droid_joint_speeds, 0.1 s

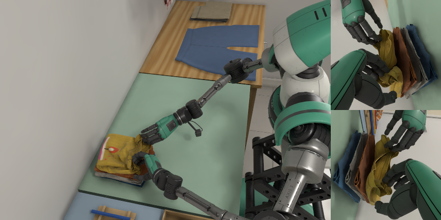R joints 55 27 -70 100 -2 -36 -1, 595 56 107, 85 -4 -52, 18 96 22, 41, tips 15 19 124, 21 75 125, 4 75 125, -13 75 122, -28 77 109. L joints 48 66 -58 101 122 -13 -116, 601 223 104, 84 -5 -53, -5 98 -17, 41, tips 15 -19 124, 21 -75 126, 4 -75 125, -13 -74 122, -27 -77 109. Torso joints 236. Base. Camera 312 877 1067, 18 -71 -68, -98 -19 -6

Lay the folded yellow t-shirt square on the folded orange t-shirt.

[0.08, 0.07, -0.09, 0.24, 0.21, -0.33, 0.09, 0.57, 0.000, 0.000, 0.000, 0.000, 0.000, 0.000, 0.000, 0.000, 0.000, 0.000, 0.000, 0.000, 0.000, 0.000, 0.000, 0.15, 0.24, -0.19, 0.20, -0.08, -0.05, 0.38, 0.58, 0.000, 0.000, 0.000, 0.000, 0.000, 0.000, 0.000, 0.000, 0.000, 0.000, 0.000, 0.000, 0.000, 0.000, 0.000, 0.000, 0.000, 0.000, 0.00]
